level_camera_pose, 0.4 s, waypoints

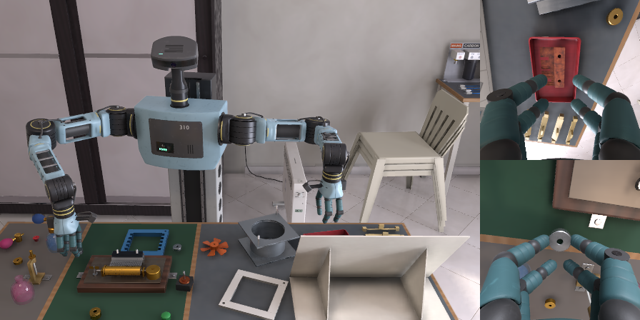R -521 879 1129, 0 100 0, 14 0 -99, 23, tips 18 -19 131, 19 20 131, -19 12 129, -19 -12 129. L 287 813 1230, 0 100 0, -19 0 98, 31, tips 19 23 131, 19 -24 131, -19 -23 131, -19 23 131. Base. Camera 1733, 0 45 89, 100 0 0
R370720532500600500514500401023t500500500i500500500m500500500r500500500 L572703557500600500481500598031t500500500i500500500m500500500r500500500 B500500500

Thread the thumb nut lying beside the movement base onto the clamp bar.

R387706528500600500541500409008t500504498i500492498 Lr500499500
